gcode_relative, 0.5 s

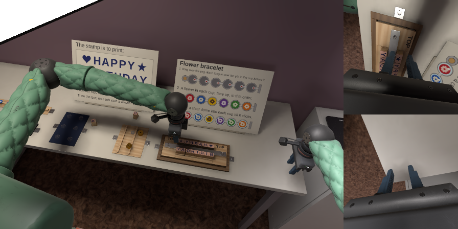R 599 -663 876, 0 0 -100, 100 7 0, 36. L 624 -189 872, 1 -7 -100, 100 7 0, 30. Camera 58 -281 1724, 62 13 -78, 24 -97 3

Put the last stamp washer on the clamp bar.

T1 G91 G1 X0.4 Y0.4 Z0.0
T2 G91 G1 X6.7 Y138.0 Z-0.4 A2.5 B-0.1 C0.0 S29.6
